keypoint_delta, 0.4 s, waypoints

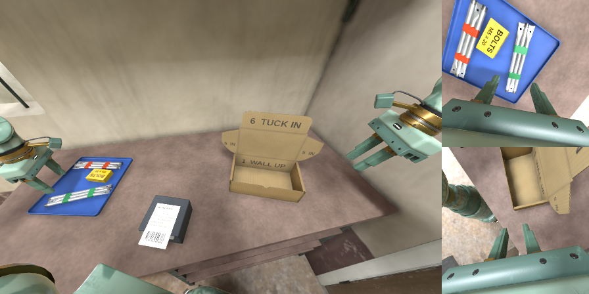R 351 285 254, -34 94 6, 18 1 98, 30. L -553 416 281, 0 100 0, 27 0 -96, 63. Base. Head 15 43. Camera 1378, 0 68 73, 100 0 0

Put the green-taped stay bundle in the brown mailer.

R500500500 L518592500 B500500500
